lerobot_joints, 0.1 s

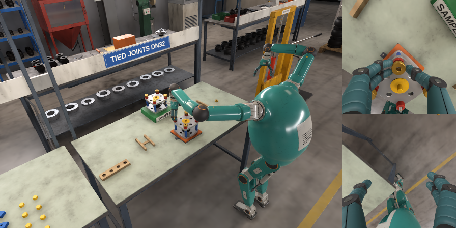R joints 31 123 -3 111 122 -88 156, 366 -412 221, 0 0 -100, -66 -75 1, 121, tips 0 -70 145, 12 68 146, -12 68 147. L joints 83 93 -56 85 -81 95 -35, 488 481 144, 1 0 -100, 65 -76 1, 26, tips 0 22 144, 12 -21 145, -12 -21 146. Torso joints 440. Base. Camera -565 1326 1111, 65 -50 -57, -63 -77 -5
{"right_j1.pos": 30.6, "right_j2.pos": 122.6, "right_j3.pos": -3.1, "right_j4.pos": 110.9, "right_j5.pos": 122.5, "right_j6.pos": -87.5, "right_j7.pos": 156.0, "right_grip.pos": 96, "right_thumb_x.pos": 0.0, "right_thumb_y.pos": -69.8, "right_thumb_z.pos": 145.1, "right_index_x.pos": 11.5, "right_index_y.pos": 68.5, "right_index_z.pos": 146.4, "right_middle_x.pos": -11.5, "right_middle_y.pos": 67.9, "right_middle_z.pos": 146.5, "left_j1.pos": 82.8, "left_j2.pos": 92.6, "left_j3.pos": -56.4, "left_j4.pos": 85.2, "left_j5.pos": -80.9, "left_j6.pos": 94.5, "left_j7.pos": -35.0, "left_grip.pos": 21, "left_thumb_x.pos": 0.0, "left_thumb_y.pos": 21.8, "left_thumb_z.pos": 144.1, "left_index_x.pos": 11.5, "left_index_y.pos": -21.2, "left_index_z.pos": 145.4, "left_middle_x.pos": -11.5, "left_middle_y.pos": -21.4, "left_middle_z.pos": 145.7, "t1.pos": 439.5, "forward.pos": 0.0, "left.pos": 0.0, "turn_left.pos": 0.0}

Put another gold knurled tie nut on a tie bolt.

{"right_j1.pos": 30.7, "right_j2.pos": 122.5, "right_j3.pos": -3.1, "right_j4.pos": 110.9, "right_j5.pos": 122.5, "right_j6.pos": -87.5, "right_j7.pos": 156.1, "right_grip.pos": 95, "right_thumb_x.pos": 0.0, "right_thumb_y.pos": -69.4, "right_thumb_z.pos": 145.2, "right_index_x.pos": 11.5, "right_index_y.pos": 67.7, "right_index_z.pos": 146.6, "right_middle_x.pos": -11.5, "right_middle_y.pos": 67.6, "right_middle_z.pos": 146.6, "left_j1.pos": 82.8, "left_j2.pos": 92.4, "left_j3.pos": -56.4, "left_j4.pos": 84.8, "left_j5.pos": -81.0, "left_j6.pos": 94.7, "left_j7.pos": -6.3, "left_grip.pos": 20, "left_thumb_x.pos": 0.0, "left_thumb_y.pos": 20.4, "left_thumb_z.pos": 143.8, "left_index_x.pos": 11.5, "left_index_y.pos": -21.2, "left_index_z.pos": 145.3, "left_middle_x.pos": -11.5, "left_middle_y.pos": -21.2, "left_middle_z.pos": 145.5, "t1.pos": 439.4, "forward.pos": 0.0, "left.pos": 0.0, "turn_left.pos": 0.0}
